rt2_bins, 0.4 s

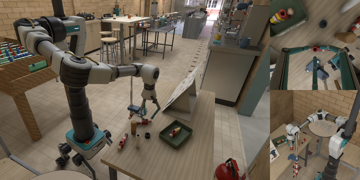R 540 92 58, 0 0 -100, -93 -37 0, 44, tips 0 -28 199, 24 14 199, -25 14 199. Base. Camera 871 -548 661, -48 72 -50, 83 56 2

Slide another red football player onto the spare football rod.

0 128 126 106 126 128 137 190 128 128 128 128 128 128 128 128 128 128 128 128
